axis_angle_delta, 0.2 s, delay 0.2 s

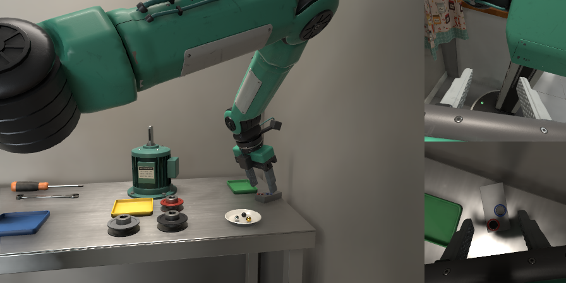R 547 -678 46, 18 -34 -92, -88 -48 0, 62. L 329 -150 256, -92 -13 -36, -14 99 0, 62. Camera -313 -396 327, 97 -16 -18, -16 -99 0

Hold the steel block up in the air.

right position: 0.2 -0.5 0.0; rotation: -0.81 -0.59 0.01 1.7
left position: 0.0 0.0 0.0
